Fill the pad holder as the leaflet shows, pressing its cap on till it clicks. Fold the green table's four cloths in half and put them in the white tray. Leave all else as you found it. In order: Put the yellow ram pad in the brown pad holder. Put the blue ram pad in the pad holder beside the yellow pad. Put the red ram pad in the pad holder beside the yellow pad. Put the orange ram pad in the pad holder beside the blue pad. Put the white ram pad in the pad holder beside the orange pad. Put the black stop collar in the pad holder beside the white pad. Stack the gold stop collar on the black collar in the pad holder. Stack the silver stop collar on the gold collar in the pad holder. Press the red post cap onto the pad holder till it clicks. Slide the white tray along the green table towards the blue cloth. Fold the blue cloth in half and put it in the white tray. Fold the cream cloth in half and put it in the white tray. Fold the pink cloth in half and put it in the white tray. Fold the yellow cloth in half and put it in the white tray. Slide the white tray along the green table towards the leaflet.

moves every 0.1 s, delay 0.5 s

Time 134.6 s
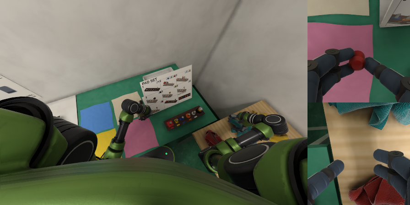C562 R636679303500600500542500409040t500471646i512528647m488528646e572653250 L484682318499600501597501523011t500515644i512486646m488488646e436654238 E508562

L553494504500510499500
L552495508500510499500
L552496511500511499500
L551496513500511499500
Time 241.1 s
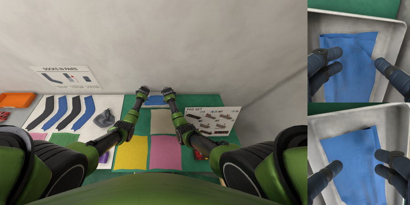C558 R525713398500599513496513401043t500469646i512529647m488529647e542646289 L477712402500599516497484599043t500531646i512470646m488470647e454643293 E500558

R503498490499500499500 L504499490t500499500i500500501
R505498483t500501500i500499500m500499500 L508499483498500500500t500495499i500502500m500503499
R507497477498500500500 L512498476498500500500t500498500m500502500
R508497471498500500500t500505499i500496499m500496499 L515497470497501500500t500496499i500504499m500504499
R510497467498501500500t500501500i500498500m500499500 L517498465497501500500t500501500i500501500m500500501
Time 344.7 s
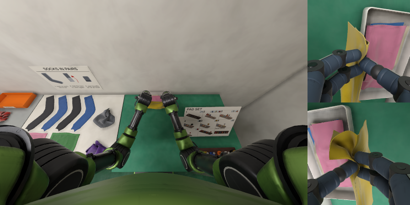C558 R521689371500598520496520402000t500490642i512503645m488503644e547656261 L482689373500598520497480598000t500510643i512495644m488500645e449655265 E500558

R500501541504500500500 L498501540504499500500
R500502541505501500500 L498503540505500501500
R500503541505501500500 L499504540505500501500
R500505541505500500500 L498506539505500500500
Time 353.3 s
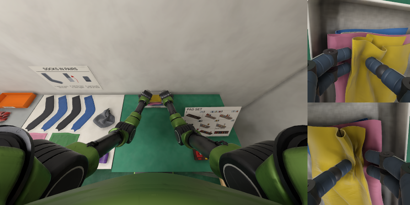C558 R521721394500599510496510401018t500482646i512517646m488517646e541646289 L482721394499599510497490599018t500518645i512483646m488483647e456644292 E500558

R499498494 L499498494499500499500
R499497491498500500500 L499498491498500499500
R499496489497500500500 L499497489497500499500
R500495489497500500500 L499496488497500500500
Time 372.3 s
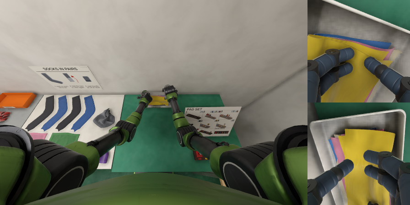C558 R527706398500599514496514401013t500484645i512515647m488515647e543647287 L477724400500597525475476594014t500516645i512485646m488485646e457643293 E500558

hold
hold
L500499499
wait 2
L501496501
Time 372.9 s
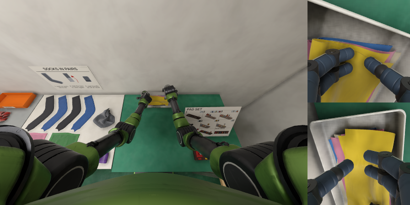C558 R527706398500599514496514401013t500484645i512515647m488515647e543647287 L477724399500597525475476594014t500516645i512485646m488485646e456644292 E500558

L503492503
L505490511
L507492518
L508497523
L508500523
L506504517
L504505509
L501505501
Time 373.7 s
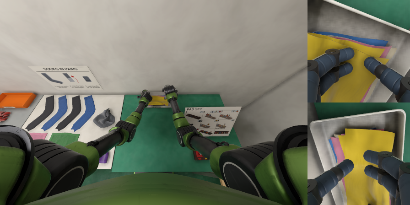C558 R527706398500599514496514401013t500484645i512515647m488515647e543647287 L478722402500597525475476594014t500516645i512485646m488485646e457643293 E500558

L499503497
L496501494
L495499493
L494499491
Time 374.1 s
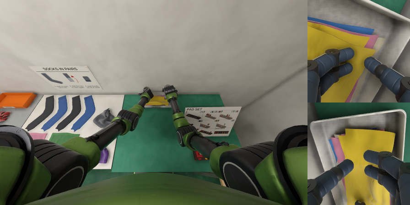C558 R527706398500599514496514401013t500484645i512515647m488515647e543647287 L480723409500597525475476594014t500516645i512485646m488485646e461633305 E500558

L494499491
L493499491i500499501
L494498491
hold
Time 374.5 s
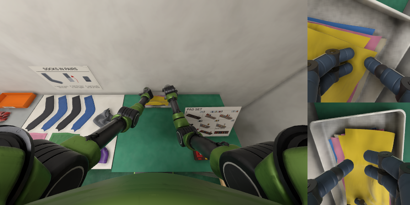C558 R527706398500599514496514401013t500484645i512515647m488515647e543647287 L480725410500597525475476594014t500516645i512486646m488485646e462630309 E500558

hold
L499499498
Li500498500
hold
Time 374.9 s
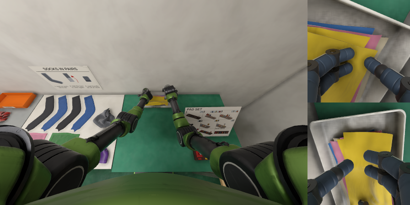C558 R527706398500599514496514401013t500484645i512515647m488515647e543647287 L478725407500597525475476594014t500516645i512486646m488485646e459635303 E500558

hold
Li500498501
hold
L501499501499500500500
L503499503
L505498505
L505499506
L505499507
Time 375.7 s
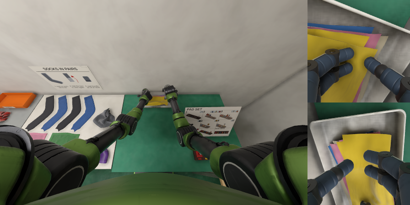C558 R527706398500599514496514401013t500484645i512515647m488515647e543647287 L478724406500597525475476594014t500516645i512485646m488485646e458637301 E500558

L505499506
L504498504500500499500
L503498502
hold
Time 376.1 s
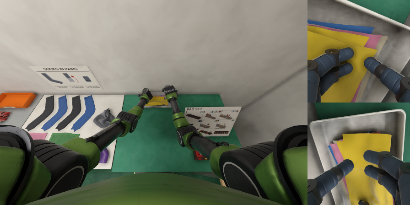C558 R527706398500599514496514401013t500484645i512515647m488515647e543647287 L479724408500597524475477594014t500516645i512485647m488485646e460635304 E500558

L500498499i500499500
hold
hold
hold
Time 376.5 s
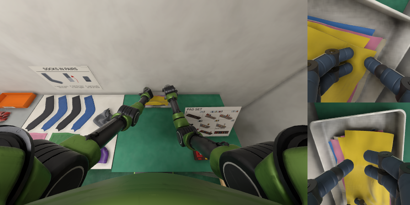C558 R527706398500599514496514401013t500484645i512515647m488515647e543647287 L481725410500597524475477594014t500516645i512485647m488485646e462629310 E500558

hold
hold
L498498497
hold
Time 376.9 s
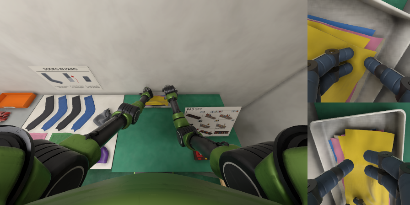C558 R527706398500599514496514401013t500484645i512515647m488515647e543647287 L481725411501597524475477594014t500516645i512485646m488485646e463626312 E500558

Li500500501
L499498497
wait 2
L500496498501500500500
L500496498501500501500
L499496496
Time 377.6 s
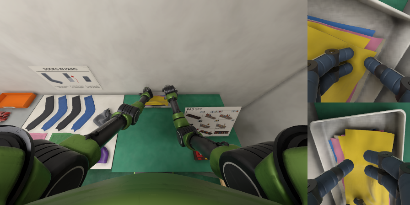C558 R527706398500599514496514401013t500484645i512515647m488515647e543647287 L481725411501597524475477594014t500516645i512485646m488485646e462627312 E500558

L497497494i500499500
L495498492
L495498492
hold
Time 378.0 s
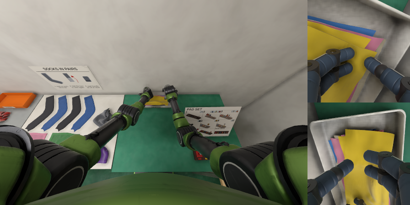C558 R527706398500599514496514401013t500484645i512515647m488515647e543647287 L481724411501597524475477594014t500516645i512486647m488485646e462628311 E500558

hold
Li500500499
hold
hold
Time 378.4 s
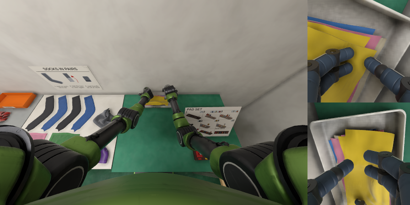C558 R527706398500599514496514401013t500484645i512515647m488515647e543647287 L480724409500597524475476594014t500516645i512485647m488485646e461632307 E500558

hold
hold
L499498499
hold
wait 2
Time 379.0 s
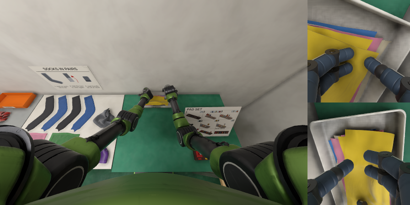C558 R527706398500599514496514401013t500484645i512515647m488515647e543647287 L480724408500597524475476594014t500516645i512485646m488485646e460634305 E500558

R500499496t500499500i500501500m500501500 L500494498500499499500
R500498492499500500500t500497500i500502500m500502500 L499489497500498499500
R499496486m500502500 L498481495500497499500
R499495481498500500500i500502500m500503500 L496475492500495499500
R499495476t500499500 L494472488500492498500
R499494473498500500500t500498500i500502500m500502500 L492472483499489497500
R499494472498500500500 L490475479498487497500
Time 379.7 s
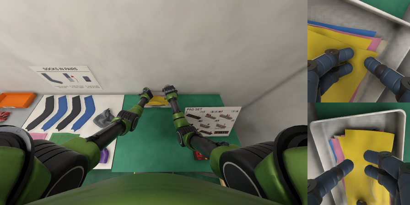C558 R527706398500599514496514401013t500484645i512515647m488515647e543647287 L479724409500597524475476594014t500516645i512485646m488485646e460634305 E500558

R499494472497500500500t500498500i500502500m500502500 L489477477497486497500
R499495472i500502500 L489478476497485497500
R499494472497500500500t500498500i500502500m500502500 L489478476497485497500
R499494472i500502500 L490480477497486497500
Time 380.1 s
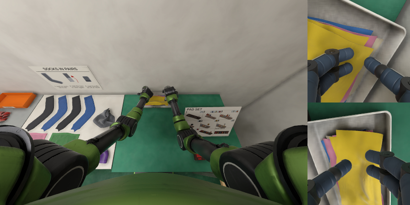C558 R527704392500599512496512401019t500481645i512517647m488518647e544649282 L478716407500597524468477592014t500516645i512485646m488485646e458640298 E500558

R499494472497500500500t500498500i500502500m500502500 L491482480497488497500
R499494472 L493487484497490498500
R498494472498500500500t500498500i500502500m500503500 L495490489498492498500
R498494472m500502500 L500495493500492493500
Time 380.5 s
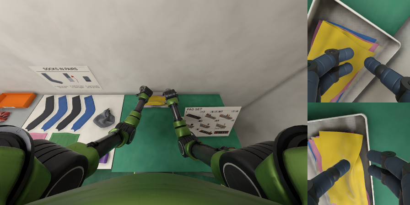C558 R527703382500600510496510401023t500479645i512519647m488520647e545652274 L475707399500598522452481586014t500516645i512485646m488485646e456645290 E500558

R498494472498500500500t500498500i500502500m500502500 L506498496502490487500t500505500i500495500m500495500
R499495472i500502500 L509499498503487483500t500506500i500494500m500494500
R499495472t500498500i500502500m500502500 L510498499504486482500
R498494472499500500500i500502500 L509497499503486482500t500503500
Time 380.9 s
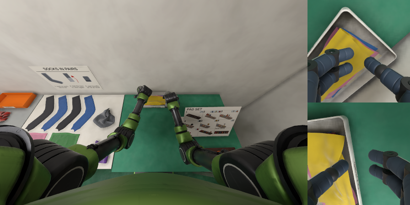C558 R526701372500600507496507400027t500477645i512522647m488521647e546654267 L471701392501598519439486578014t500516645i512485646m488485646e454647286 E500558

R498494472498500500500t500498500i500502500m500502500 L509496499503486482500
R499494472 L508495499503486482500
R499494472t500498500i500502500m500502500 L508495500503486482500
R498494472499500500500 L507494501502486482500
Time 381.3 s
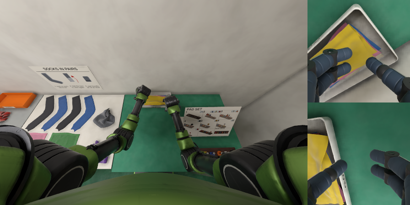C558 R526699363500600506496506400031t500475645i512523647m488524647e548656259 L472700390509598520430492571019t500519645i512483646m488483646e453648284 E500558

R498495471498500500500t500498500i500502500m500502500 L507493500502486482500
R499495472t500498500 L506492500502486483500
R499494472t500498500i500502500m500502500 L505491501501485483500
R499494472498500500500t500498500 L504491502501485483500
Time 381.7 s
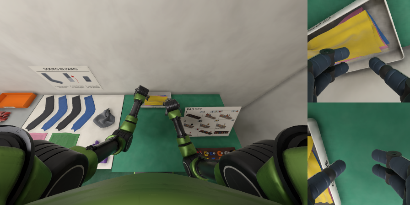C558 R525697352500600504496504400035t500473646i512526647m488526647e550657251 L477699391528592528417509555027t500523645i512479646m488479646e451649282 E500558

R499494472t500498500i500503500m500503500 L503491502501485483500
R500494472i500502500 L503491502500486483500
R501494472499500500500t500498500i500502500m500503500 L502490502500486483500
R503493472499500500500 L501489502500485483500
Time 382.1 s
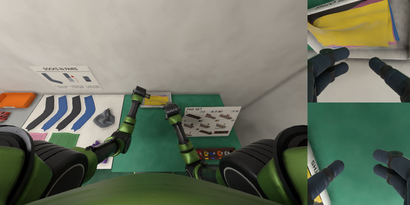C558 R525695342500600502496502400039t500471646i512528647m488528647e553657244 L480696391542583537413527541027t500523645i512479646m488479646e450650280 E500558

R504492473t500498500i500502500 L500490502499485483500
R505492473 L499490503499485484500
R506492473t500498500i500503500m500502500 L499490504499485484500
R507492473t500498500i500502500 L498490504498485484500
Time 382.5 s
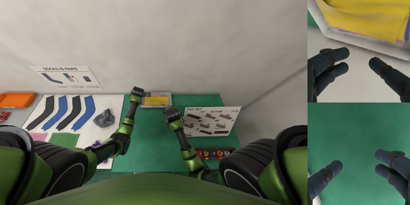C558 R524693334500600501496501400044t500469646i512530647m488530647e556656236 L481693392550574545413543526027t500523645i512479646m488479646e448651278 E500558

R507492473t500497500i500502500m500503500 L497490503498486484500
R507492473t500498500 L496490503498486484500
R507492474t500498500i500502500m500502500 L496491503497485484500
R508492474i500502500 L495491504497485484500
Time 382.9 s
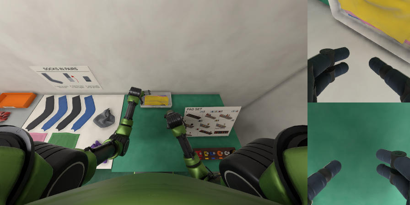C558 R526690323500600500496500400048t500467646i512532647m488532647e560655229 L482689394556562556422562508027t500523645i512479646m488479646e447652277 E500558

R508492474t500498500i500503500m500502500 L494492504496485485500
R507493475 L494493504496486485500
R506493478t500498500i500503500m500503500 L494493504496486485500
R504495483t500498500i500502500 L494493504495485485500
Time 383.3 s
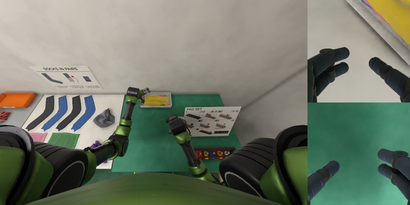C558 R528687314500600500496500400052t500464645i512534647m488534647e565652220 L481686396556552565436577493027t500523645i512479646m488479646e446652276 E500558

R503496488 L493494504495485485500
R502498493 L492494504494486485500
L492495504494486485500
L492496504494486485500
